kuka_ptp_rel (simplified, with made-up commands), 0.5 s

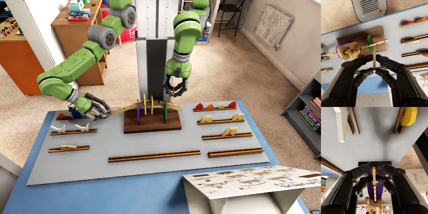R joints 34 -6 70 21 162 137 -82, 456 -291 85, 0 65 -76, -100 0 0, 0, tips 18 -5 145, 18 4 145, -18 7 146, -18 -8 146. L joints -22 -9 89 36 67 -152 -18, 486 13 238, 0 -7 -100, 26 96 -7, 0, tips 19 7 145, 18 -8 145, -18 -7 146, -18 8 145. Torso joints 761. Base. Camera 987 -115 698, -67 10 -74, 11 99 4

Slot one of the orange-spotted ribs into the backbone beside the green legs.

R: PTP_REL {A1 -0.03, A2 -0.17, A3 0.79, A4 -0.47, A5 -0.11, A6 0.19, A7 -0.02}
L: PTP_REL {A1 -6.18, A2 -2.20, A3 -1.52, A4 1.18, A5 -6.04, A6 7.93, A7 12.64}
SET_torso({t1 -2.6})
